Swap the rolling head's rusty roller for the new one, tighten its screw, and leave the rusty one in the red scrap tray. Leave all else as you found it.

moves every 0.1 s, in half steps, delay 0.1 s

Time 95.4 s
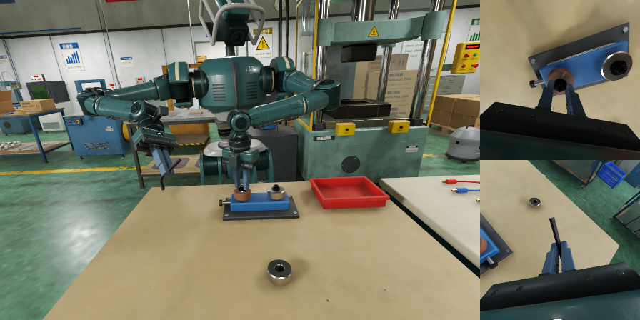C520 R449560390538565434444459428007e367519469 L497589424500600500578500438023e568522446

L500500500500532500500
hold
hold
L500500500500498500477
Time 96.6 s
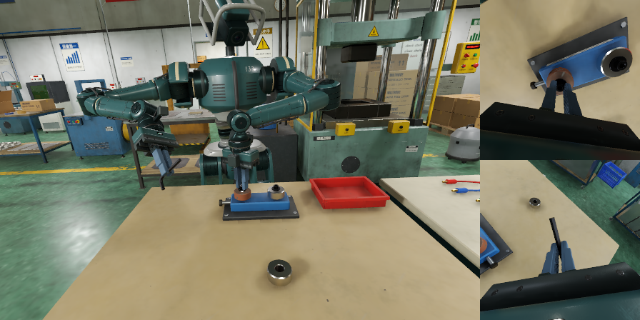C520 R449560390538565434444459428007e367519469 L497589424500600500586500449015e568521445

L500500500500392500500
L500500500500392500500e500522504
L500500500500392500500
L500500500502392501500
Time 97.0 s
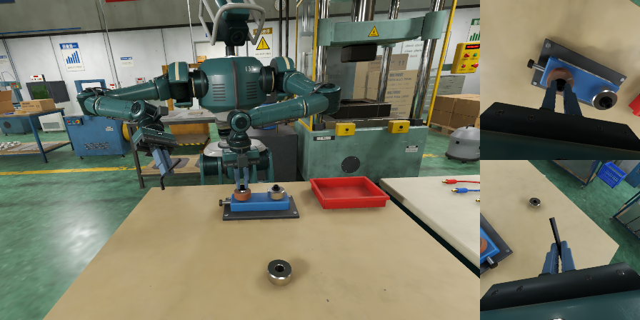C520 R449560390538565434444459428007e367519469 L497589424500600500597500525015e568524446

L500500500502392501500
L500500500500392500500
L498500499500392500500
L498500499500392500500
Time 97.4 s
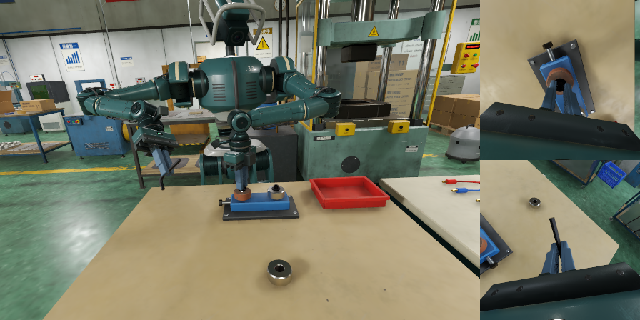C520 R449560390538565434444459428007e367519469 L497589424499600500550500587015e569528447

L498500499500394500500
L498500499500394500500
L498500499500392500500
L498500499500392500500
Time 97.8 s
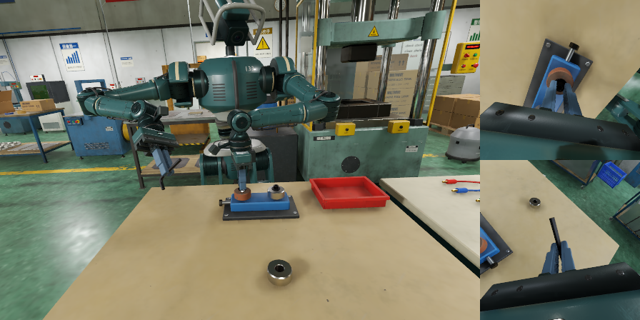C520 R449560390538565434444459428007e367519469 L497589424500600500473500596015e569531448

L498500499500392500500
L498500499500392500500
L498500499500392500500
L498500499500392500500
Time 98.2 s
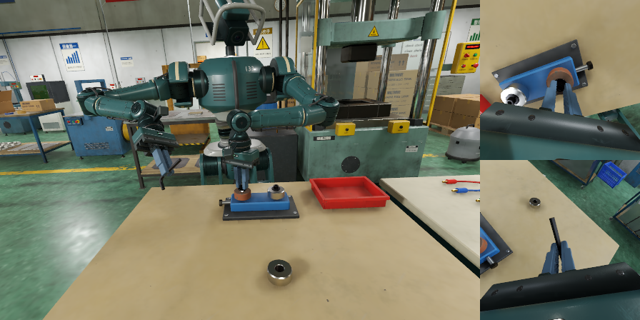C520 R449560390538565434444459428007e367519469 L497589424500600500412500548015e568534449

L498500499500392500500
L498500499500392500500
L498500499500392500500
L498500499500394500500
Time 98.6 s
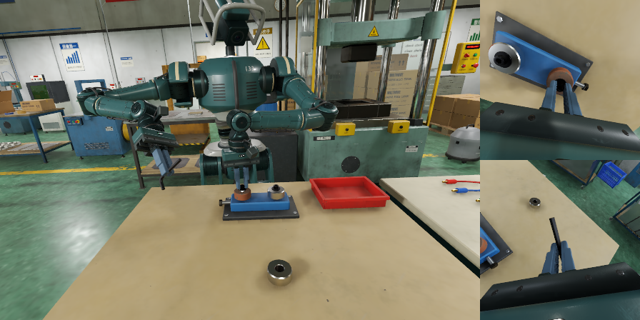C520 R449560390538565434444459428007e367519469 L497589424500600500404500471015e567539450

L498500499500392500500
L499500497500392500500
L499500497500392500500
L499500497500396500500
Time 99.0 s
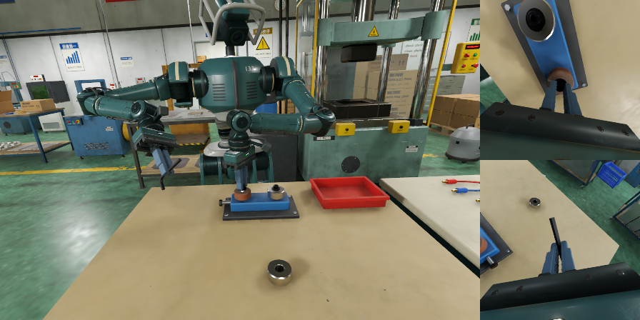C520 R449560390538565434444459428007e367519469 L497589424500600500453500411015e566544452

L499500497500428500500
L499500497500470500500
hold
hold
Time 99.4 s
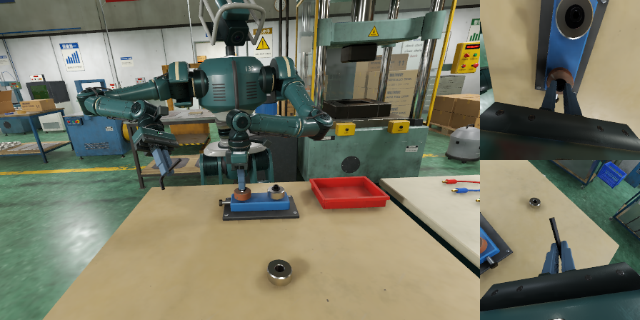C520 R449560390538565434444459428007e367519469 L497589424500600500494500400015e565547454

L500500500500500500500
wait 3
L500500500500500500510
L500500500500500500509
hold
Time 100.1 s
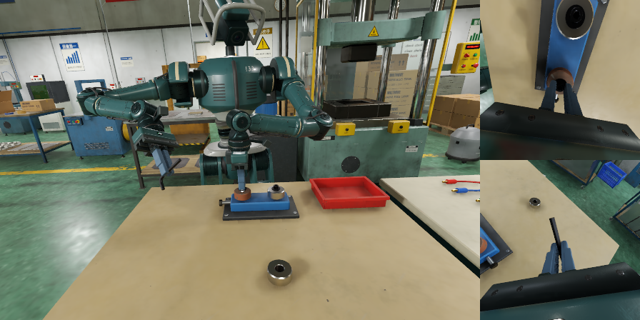C520 R449560390538565434444459428007e367519469 L497589424500600500494500400021e565547454

hold
L500500500500504500500
L498500499500518500500
L499498497499538502500
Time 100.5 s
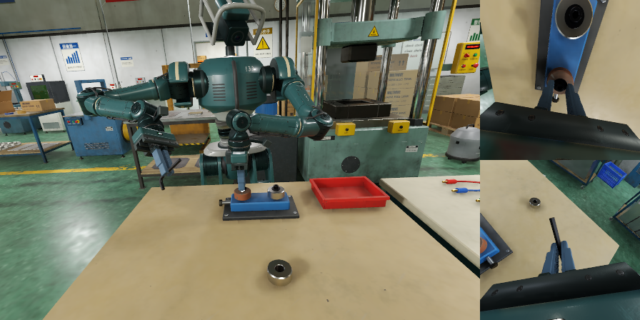C520 R449560390538565434444459428007e367519469 L497589424500600500492500400024e565547454

L500498500499568502500
L500500500500592500500
L500500500500602500500
L500500500500604500500
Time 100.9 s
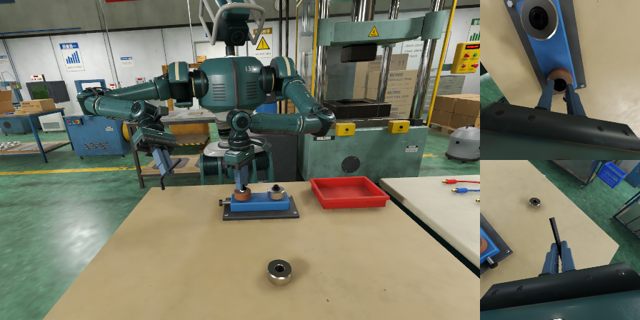C520 R449560390538565434444459428007e367519469 L497589424500600500442500419024e566544452

L500500500500606500500
L500500500500606500500
L500500500499604502500
L502500501499604502500
